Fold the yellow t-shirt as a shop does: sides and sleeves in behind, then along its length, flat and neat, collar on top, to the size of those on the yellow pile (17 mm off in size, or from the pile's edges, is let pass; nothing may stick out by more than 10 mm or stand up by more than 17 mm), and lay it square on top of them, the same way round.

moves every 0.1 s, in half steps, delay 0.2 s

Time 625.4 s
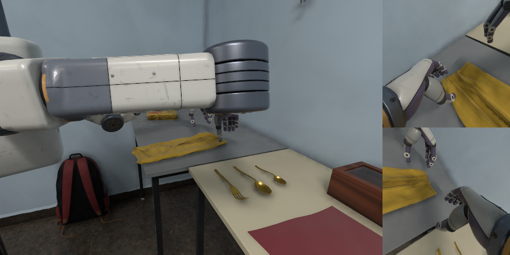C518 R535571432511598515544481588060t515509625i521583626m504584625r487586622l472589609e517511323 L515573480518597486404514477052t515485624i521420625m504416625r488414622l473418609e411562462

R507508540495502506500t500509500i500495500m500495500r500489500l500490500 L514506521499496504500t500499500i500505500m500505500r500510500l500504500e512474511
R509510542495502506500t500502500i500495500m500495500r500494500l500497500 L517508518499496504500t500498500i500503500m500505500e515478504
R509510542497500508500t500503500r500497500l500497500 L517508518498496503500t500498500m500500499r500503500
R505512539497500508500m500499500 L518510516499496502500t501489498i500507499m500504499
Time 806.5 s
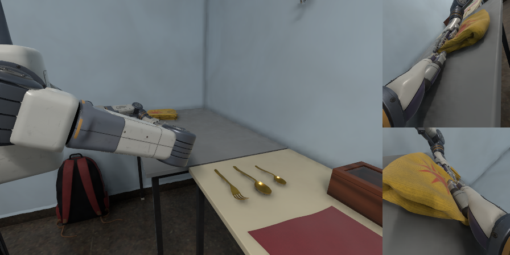C518 R473607487491589545483454587029t550605574i526643597m504653602r482644597l460623585e490555366 L449607523532593481420537548029t555396574i527356596m504347602r482355598l460377585e371561482

Ri501499501
Ri501499502 Li500499499
Rm500500501 L499500504i500498497
Rt501500500i500500501 L496498509
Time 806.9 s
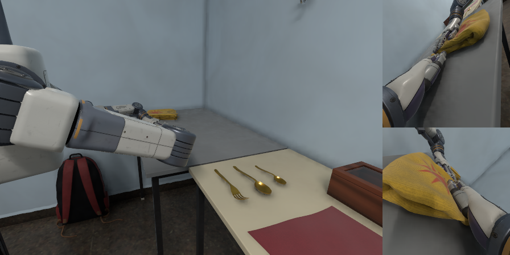C518 R473607487491589545483454587028t550605574i527643596m504653602r482644597l460623585e490555366 L449607523532593481420537548029t555396574i527356597m504347602r482355598l460377585e371561482

L492498511500496500500i500498497
R500502500 L489496512500492500500i500499498
R500494500498502499500m500499501 L486488512500490500500
R501484498498504499500 L489482512500492500500
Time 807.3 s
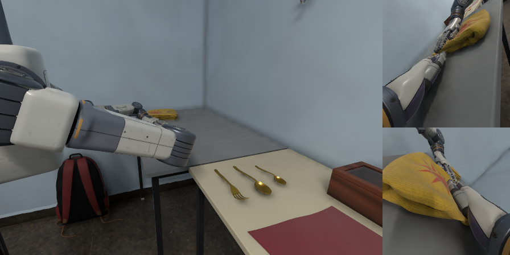C518 R473607487491589545483454587029t551605574i527643597m504654602r482644597l460623585e490555366 L448607525532593482420537547029t555396574i527357597m504347602r482355598l460377585e371561482

R500476497498504499500 L494480505i500499498
R502470497496506499500i500500499m500500499 L499476502502500501500
R504466495496506499500t503500501 L502472501502502504500e493484510
R506466492496506499500t504499500i500501499 L503470500502504504500
